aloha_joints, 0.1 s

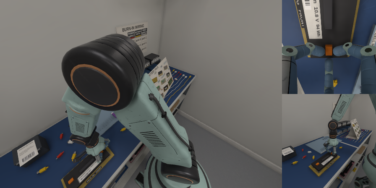R joints -29 19 129 -6 25 65, 309 185 47, 0 2 -100, 86 -51 -1, 20, tips 0 -18 132, 16 9 132, -16 9 132. Torso joints 286. Base. Camera 26 149 680, 47 -53 -70, -75 -66 0
[-0.505, 0.329, 2.259, -0.101, 0.431, 1.131, 0.14, 0.000, -0.018, 0.132, 0.016, 0.009, 0.132, -0.016, 0.009, 0.132, 0.286, 0.000, 0.000, 0.000]

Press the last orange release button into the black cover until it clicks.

[-0.555, 0.343, 2.226, -0.140, 0.462, 1.197, 0.15, 0.000, -0.018, 0.133, 0.016, 0.009, 0.132, -0.016, 0.009, 0.133, 0.286, 0.000, 0.000, 0.000]
